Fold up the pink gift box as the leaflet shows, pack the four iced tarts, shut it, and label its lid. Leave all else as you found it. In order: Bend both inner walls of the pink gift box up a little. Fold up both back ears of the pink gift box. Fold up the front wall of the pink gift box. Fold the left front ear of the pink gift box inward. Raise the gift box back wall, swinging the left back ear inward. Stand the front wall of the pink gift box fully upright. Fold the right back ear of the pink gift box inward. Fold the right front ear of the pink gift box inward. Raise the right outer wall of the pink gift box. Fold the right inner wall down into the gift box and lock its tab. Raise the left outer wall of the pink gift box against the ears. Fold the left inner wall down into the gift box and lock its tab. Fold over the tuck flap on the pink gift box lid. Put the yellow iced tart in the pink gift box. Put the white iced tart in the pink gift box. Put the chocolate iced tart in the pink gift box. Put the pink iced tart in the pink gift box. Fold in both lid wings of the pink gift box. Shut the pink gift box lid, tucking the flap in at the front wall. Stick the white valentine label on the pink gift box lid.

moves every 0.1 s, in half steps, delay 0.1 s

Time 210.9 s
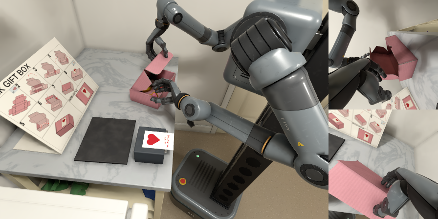C545 R498612450536591480417541536061t517508623i527585625m506586624r484585621e578600476 L497625394411537527476514404035t517479624i526427625m506427625r485427621e592585297

R512508493505500513500t500506500i500497500m500498500r501494500e529502518
R521514488512500525500t500508500i500496500e555504533 L500500500
R527518487513498532500e567508529
R527518487514498533500t500506500i500496500m500497500r500499500
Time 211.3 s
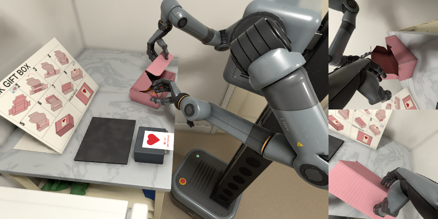C545 R500613449528595484413532538057t517511624i527583625m506585624r484581621e583600479 L496625394411537527476514404035t517479624i526427625m506427625r485427621e592585297

R523520487514498533500t500505500i500495500m500496500r500499500
R517520490515498535500m500496500r500499500
R516520491515500535500t500504500i500495500m500496500
R514520492512500534500t500505500i500495500m500497500
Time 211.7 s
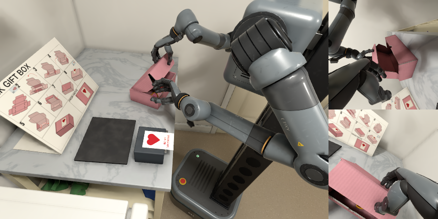C545 R503617447503600495408505539050t517515624i527581625m506582625r484580621e598602482 L497625394411537527476514404035t517479624i526427625m506427625r485427621e592586297

R512522493512500534500i500495500m500497500
R510522494515500535500t501505499i500495499m500497499r500499500
R509522495515500535500t501505499i500495499m500497499
R507522496515498535500m500497500
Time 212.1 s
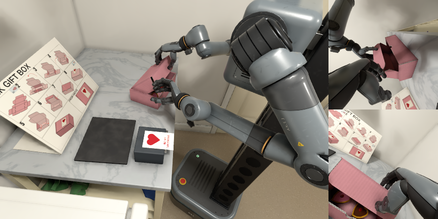C545 R505621446477597505411477539043t516519623i526577625m506579624r484580621e612604482 L497625394411537527476514404035t517479624i526427625m506427625r485427621e592586297

R508524493515498535500i500496500
R509526495514500533500t501503500e546498493
R510528494512500530500i500496500m500498500
R511532491511498524500t501503500
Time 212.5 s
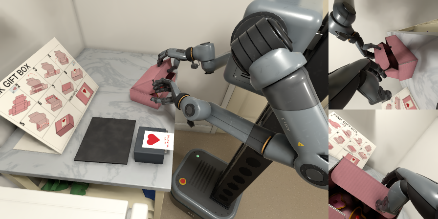C545 R507625446454588515420452535037t516522623i526574624m506576624r485579621e623604480 L497625394411537527476514404035t517479624i526427625m506427625r485427621e592586297

R511534491506498515500t500503500m500498500
R514532492t500502500
R515526494496500493500t500501500i500499500m500499500
R515522494491500480500t500501500i500499500m500501500
